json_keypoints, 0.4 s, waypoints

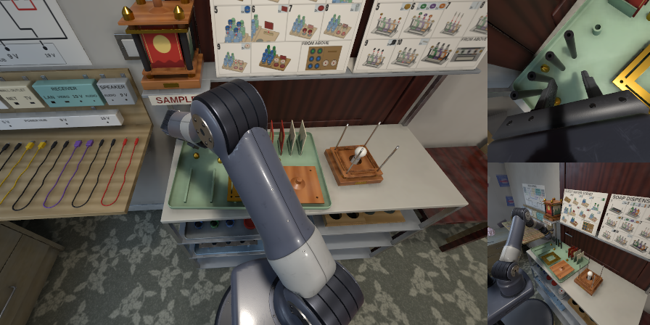R 597 247 97, 46 -33 -82, -58 -82 1, 50. Base. Camera 17 151 691, 62 -4 -78, -6 -100 0
{"arm": {"points": [542.4, 287.2, 195.7, 617.8, 276.1, 96.6, 577.2, 218.8, 97.0]}, "base": [0.0, 0.0, 0.000]}

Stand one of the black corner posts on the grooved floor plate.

{"arm": {"points": [556.5, 368.1, 180.6, 640.6, 376.8, 88.4, 618.2, 310.2, 88.5]}, "base": [0.0, -0.1, 0.000]}
